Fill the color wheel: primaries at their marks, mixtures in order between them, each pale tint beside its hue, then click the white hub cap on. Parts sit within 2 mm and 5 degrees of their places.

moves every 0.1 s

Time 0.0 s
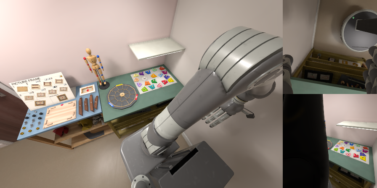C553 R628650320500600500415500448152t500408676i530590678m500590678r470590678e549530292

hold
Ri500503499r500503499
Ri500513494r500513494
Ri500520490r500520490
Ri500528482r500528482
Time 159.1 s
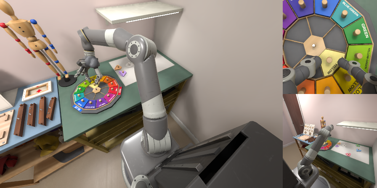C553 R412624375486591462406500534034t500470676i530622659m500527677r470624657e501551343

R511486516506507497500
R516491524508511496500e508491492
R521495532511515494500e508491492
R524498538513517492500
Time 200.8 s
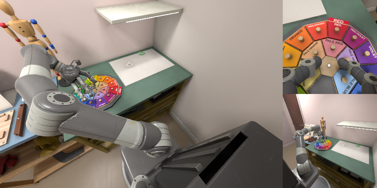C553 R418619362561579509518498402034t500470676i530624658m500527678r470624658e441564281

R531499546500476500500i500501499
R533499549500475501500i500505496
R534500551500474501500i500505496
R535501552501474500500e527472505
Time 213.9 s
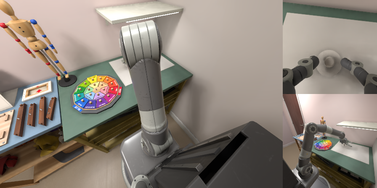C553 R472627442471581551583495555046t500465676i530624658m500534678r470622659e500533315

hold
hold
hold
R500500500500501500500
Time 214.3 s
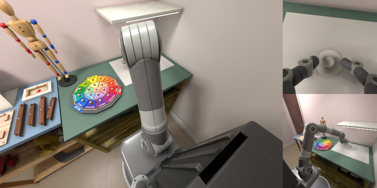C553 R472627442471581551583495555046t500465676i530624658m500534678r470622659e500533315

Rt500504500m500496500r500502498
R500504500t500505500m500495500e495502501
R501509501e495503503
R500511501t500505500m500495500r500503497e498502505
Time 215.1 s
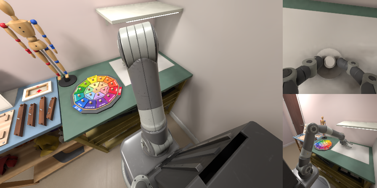C553 R472633442471581552584495554028t500474676i530624658m500525678r470621660e499535317

Rt500504500m500496500
R500502499t500504500m500496500
R500503499t500504500m500496500
R500502500t500501500m500498500
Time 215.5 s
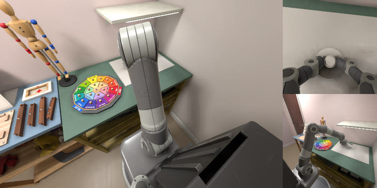C553 R472633442471581552584495554022t500476676i530624658m500522678r470621660e499535317

Rt500502499i500498502m500495498r500501499
Ri500496504r500499501
Rt500504499i500495505m500494498r500497502
R500501500i500495504m500495499r500498502
R500495500r500498502
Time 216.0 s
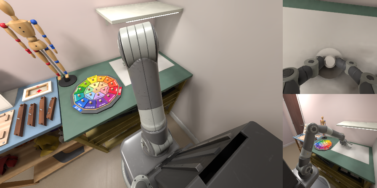C553 R472633442471581552584495554021t500477676i530617664m500521678r470618663e499535317

R499489499i500498502r500496503
R497483496500498500500t500503499r500498501
R494481491500495500500
R489484483500490500500
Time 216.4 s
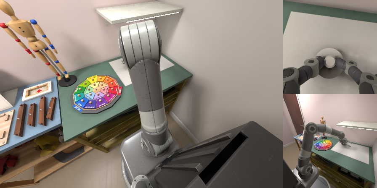C553 R470626439468581550581495559021t500477676i530616664m500521678r470611668e500533314

R484488475500485500500
R480491467500481500500
R475493461500477500500
R470495455499474500500
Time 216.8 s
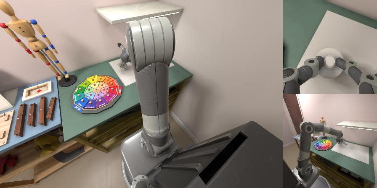C553 R460622423455580538558494581021t500477676i530617664m500521678r470610669e506529307

R469496453499473500500
R468497452499472500500
R467497451499471500500
R467497452499471500500
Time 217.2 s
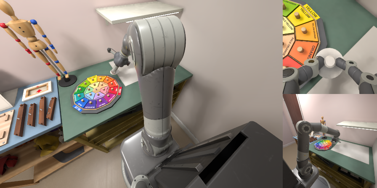C553 R446621401443581516520494598021t500477676i530617664m500521678r470610669e508528301

R468497452499471500500
R467497452499471500500
R467496453499472501500
R469497455499473501500
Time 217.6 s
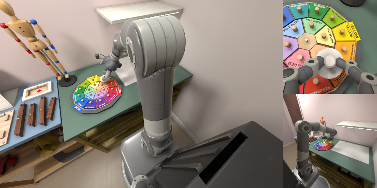C553 R433619382441581494482494598021t500477676i530617664m500521678r470610669e507527300

R471498459499475500500
R476500466499480500500
R481503474499485500500
R486506481499489500500
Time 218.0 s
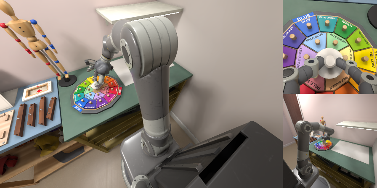C553 R422619365446581475451494587021t500477676i530617664m500521678r470610669e504528301

R491509488500492500500
R496511493
R499511497499499500500
R499506500
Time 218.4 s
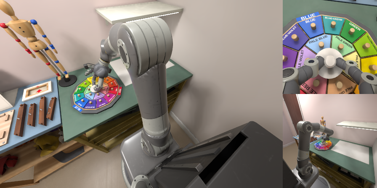C553 R420624362448580471446495584021t500477676i530617664m500521678r470610669e502529303

R500502501
hold
hold
R500502501500500501500
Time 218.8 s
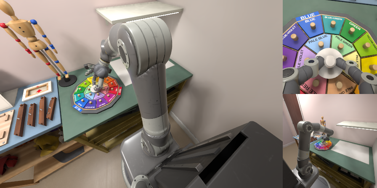C553 R420624362448580471446495584021t500477676i530617664m500521678r470610669e502529304

R501504501
R501505500
R500505500
R500505500
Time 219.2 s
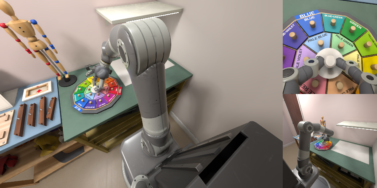C553 R420626362447580471446495584021t500477676i530617664m500521678r470610669e502529305

R500505500
R500503500
hold
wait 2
R500503500
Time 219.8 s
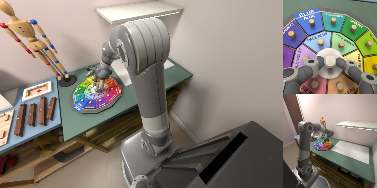C553 R420628362447580471446495584021t500477676i530617664m500521678r470610669e502530305

R500505500
R500508500
R500511500
R500514501
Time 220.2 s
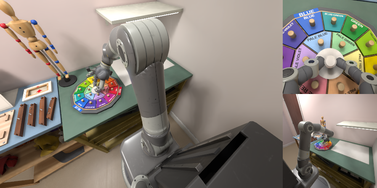C552 R420629362447580471446495584021t500478675i530617664m500522678r470610669e501530306

R500517501
R500518501
hold
R500514501
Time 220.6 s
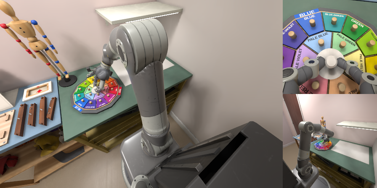C552 R419629362447579470446496584021t500479674i530617664m500523678r470610669e500530307

R500510501
R500506501503499500500
R500502501
R500499501
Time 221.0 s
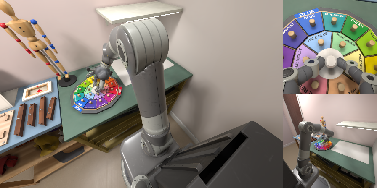C553 R420628362447580470446496584021t500478675i530617664m500522678r470610669e501530306

R500497501
R500497500
R500497500
hold
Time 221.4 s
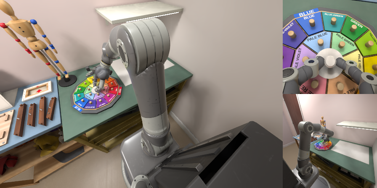C553 R420628362447580471446494584021t500477675i530617664m500522678r470610669e502530305

hold
hold
Rt500502499m500498499r500503498
R501500500t500501500m500500501r500501500
Rt500498500m500502500
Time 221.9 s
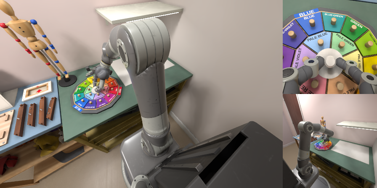C553 R420628362447580471446494584023t500477676i530617664m500523679r470611668e502530305

R500499500t500497500m500503500
R500497500t500495500m500504499r500498501
R500495500t500492500i500502498m500508499r500503498
R500492500t500488500i500505496m500511499r500509493
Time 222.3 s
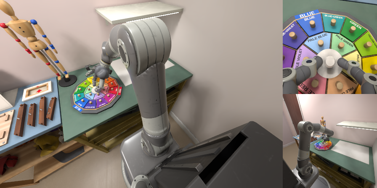C553 R420626362447580471446494584034t500471676i530617664m500528678r470611668e502529305

R500489500i500506494m500509500r500512491
R498482500i500506495r500510492
R495476501i500503497r500507494
R490473501i500505496
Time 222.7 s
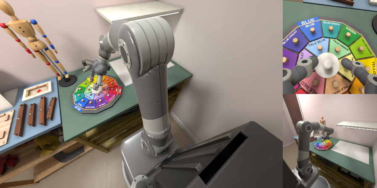C553 R418617363447580472446494584049t500463676i530622660m500535678r470623659e503529303

R486474501r500502498
R482474502r500503497
R478473503i500501499
R477474503
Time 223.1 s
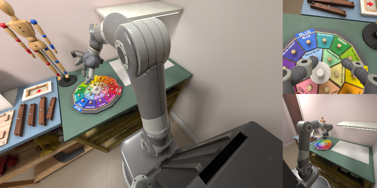C553 R411606364447580471446494584049t500463676i530625657m500535678r470622659e501529303

R478475503
R481479503
R485484502
R490489502
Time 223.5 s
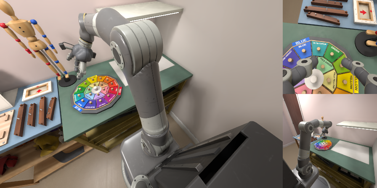C553 R403597365448580471446494584049t500463676i530625657m500535678r470622659e498531306

R493493501
R496496500
R499498500
R500499500
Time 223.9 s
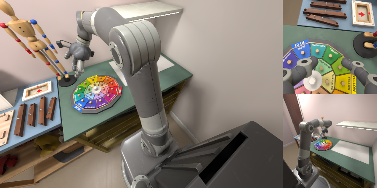C553 R401595365447580471446494584049t500463676i530625657m500535678r470622659e497531306

hold
hold
hold
hold
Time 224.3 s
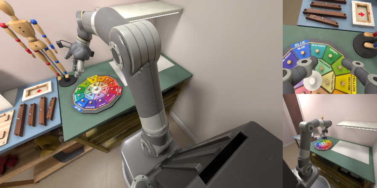C553 R401595365447580471446494584049t500463676i530625657m500535678r470622659e497531306

hold
hold
hold
hold
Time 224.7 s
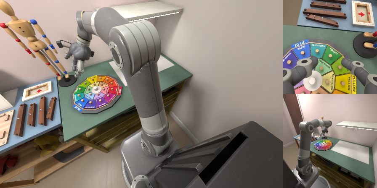C553 R401595365447580471446494584049t500463676i530625657m500535678r470622659e497531306

done
